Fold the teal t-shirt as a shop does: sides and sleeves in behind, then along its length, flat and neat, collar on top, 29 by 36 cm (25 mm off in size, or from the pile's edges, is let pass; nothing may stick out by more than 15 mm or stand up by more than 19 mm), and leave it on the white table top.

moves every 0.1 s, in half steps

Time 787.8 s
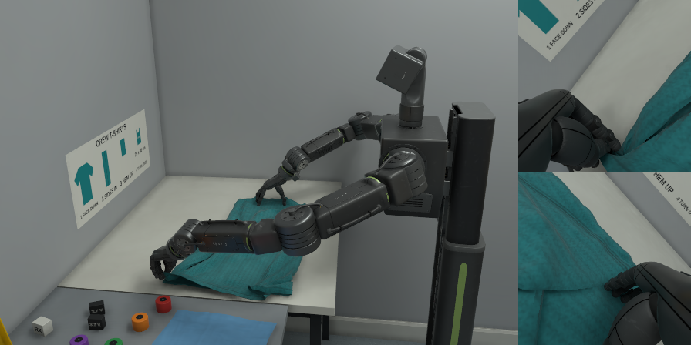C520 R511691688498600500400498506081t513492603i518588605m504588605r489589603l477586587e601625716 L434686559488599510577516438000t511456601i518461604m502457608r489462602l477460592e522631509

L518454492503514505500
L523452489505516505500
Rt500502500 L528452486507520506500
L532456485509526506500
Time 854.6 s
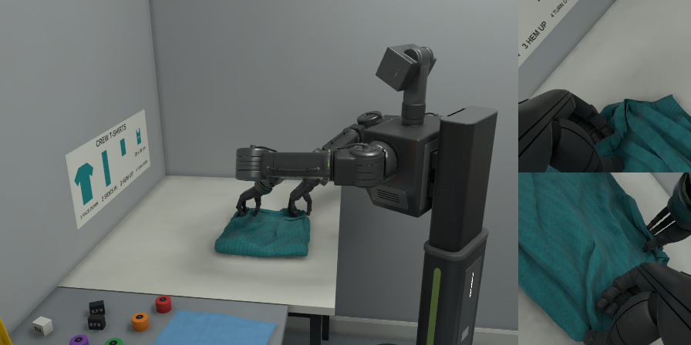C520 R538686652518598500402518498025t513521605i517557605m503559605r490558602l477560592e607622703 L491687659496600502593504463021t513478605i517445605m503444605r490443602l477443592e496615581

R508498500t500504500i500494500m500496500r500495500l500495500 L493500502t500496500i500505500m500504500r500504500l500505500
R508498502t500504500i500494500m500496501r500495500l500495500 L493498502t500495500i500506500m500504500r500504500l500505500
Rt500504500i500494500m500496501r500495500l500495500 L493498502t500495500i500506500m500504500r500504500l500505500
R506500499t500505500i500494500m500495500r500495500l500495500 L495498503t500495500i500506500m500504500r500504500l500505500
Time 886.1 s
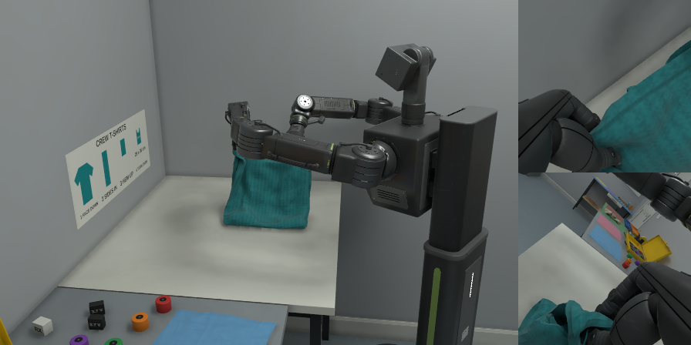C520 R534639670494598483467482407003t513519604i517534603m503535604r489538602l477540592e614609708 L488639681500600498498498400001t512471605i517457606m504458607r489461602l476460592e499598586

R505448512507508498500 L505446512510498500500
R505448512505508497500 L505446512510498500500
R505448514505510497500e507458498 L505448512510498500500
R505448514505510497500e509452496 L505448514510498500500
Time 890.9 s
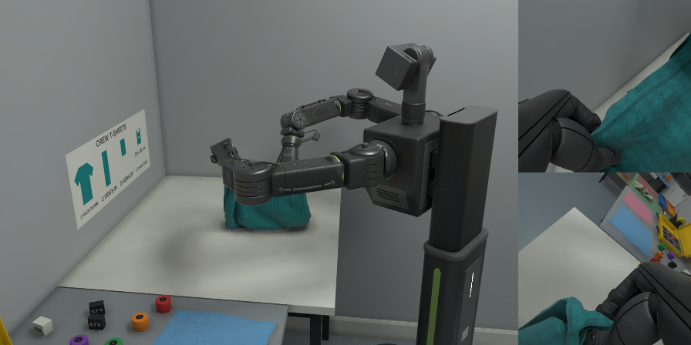C520 R527650631503600508470508405003t513519604i517534602m503535603r489538602l477540592e591598692 L481649642503595530491530405001t512471605i517457606m503458607r489461602l476460592e498612537

R493552445506500499500 L491552444508504500500
R491552444504500499500 L491552444506504499500
R491552444504500499500 L491554444506504499500
R493554445504500499500 L491554444507504498500
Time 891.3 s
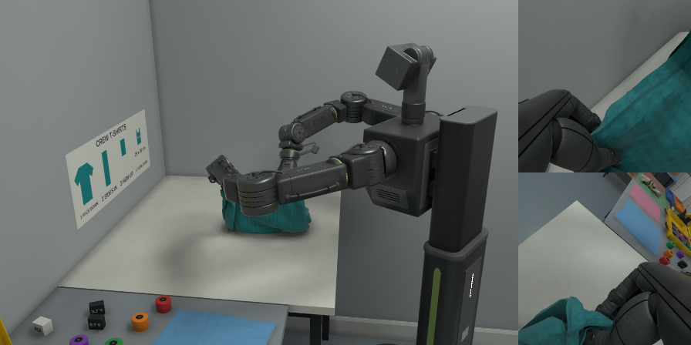C520 R525658622504599511470511405003t513519604i517534602m503535603r489538602l477540592e585600686 L479658634504594534489534407001t513471605i517457606m503458607r489461602l476460592e501616529

R492554447506500499500e462538460 L491554444508504500500
R492554447e466552463 L492554447506504499500
R492556447504500499500e468564463 L492554449506504499500
R493556451e473568465 L491556451504504499500e508506485
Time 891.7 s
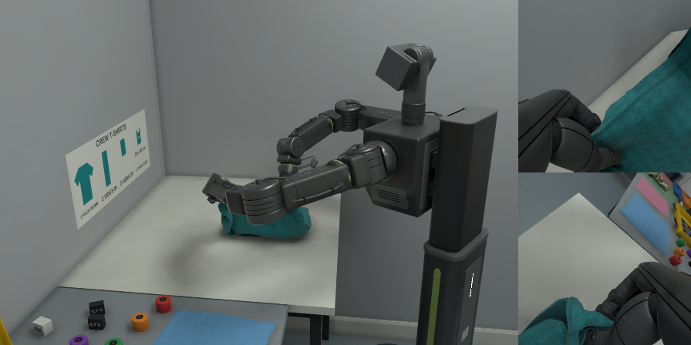C520 R523667614504599514470514406003t513519604i517534602m503535603r489538602l477540592e580607680 L478667625505592538487538408001t513470605i517457606m503458608r489461602l476460592e504618524

R494552455e479568466 L492552455504504499500e507508487
R495546460e483564469 L493546459
R497536468e491556477 L497538468502502500500
R497528477e493544480 L497528477502502500500
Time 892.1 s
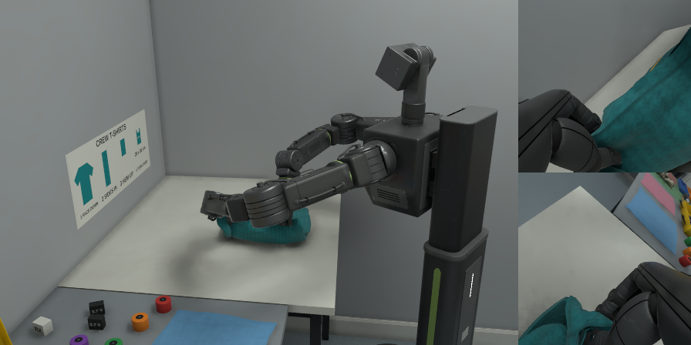C520 R522675607505599514471515406003t513519604i517534602m503535603r489538602l477540592e577617675 L477675618506592540486540410001t513470605i517457606m503458608r489461602l476460592e505619521

R499516485 L501516486
hold
hold
hold
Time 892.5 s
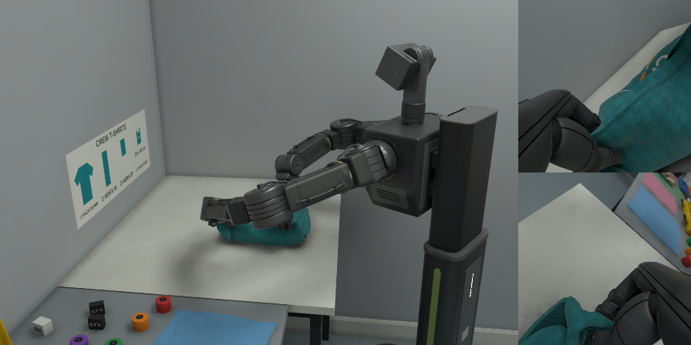C520 R522677605504599514471515406003t513519604i517534602m503535603r489538602l477540592e577620673 L476677617507591540485541410001t513470605i517457606m503458608r489461602l476460592e505620521

hold
L502498500
hold
R504498501
hold
hold
R504500501
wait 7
R503500497 L502500499
R501502494e499518494 L501502496
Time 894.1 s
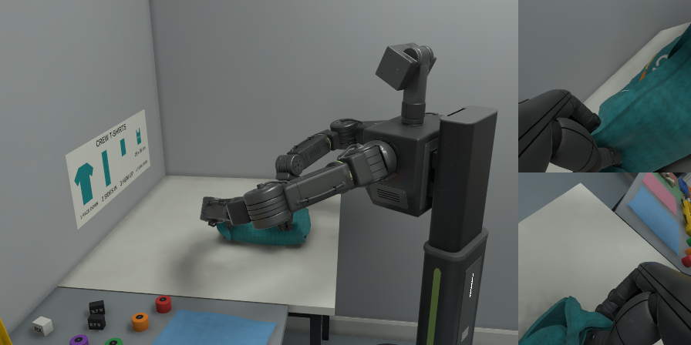C520 R522678605504599514470515406003t513519604i517534602m503535603r489538602l477540592e577621674 L476677617506591540485541410001t513470605i517457606m503458608r489461602l476460592e505620521

R501504488500498500500e498526489 L501506496
R500508484498498501500e499532487 L499508494
R499510479e496532483 L500510492
R500512475498496501500e498534481 L500512492
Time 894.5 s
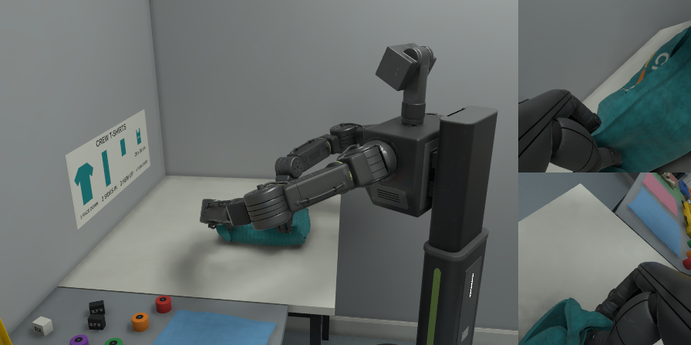C520 R522679603504599513471514405003t513519604i517534602m503535603r489538602l477540592e577625672 L476679616507591540485541410001t513470605i517457606m503458608r489461602l476460592e505620521

R500514473498496501500e495534476 L500514490
R499514471496496501500e494532474 L500514490
R499516471 L498514489
R499514471496496501500 L498514489
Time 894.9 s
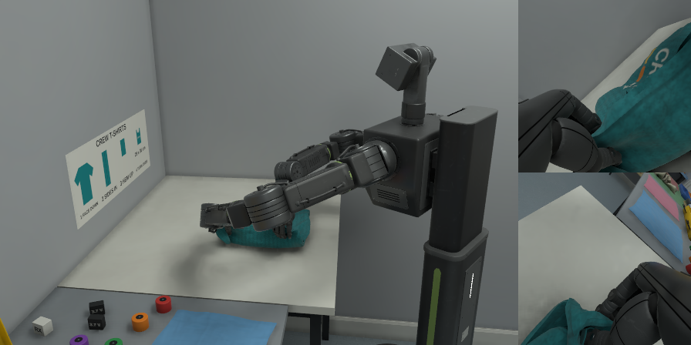C520 R521681599504599512473512404003t513519604i517534602m503535603r489538602l477540592e576630669 L476681614507591540485541410001t513470605i517457606m503458608r489461602l476460592e506621521

R500512473 L498512489
R499512477 L500510492
R500510482498498501500 L501508494
R501506486 L501506496
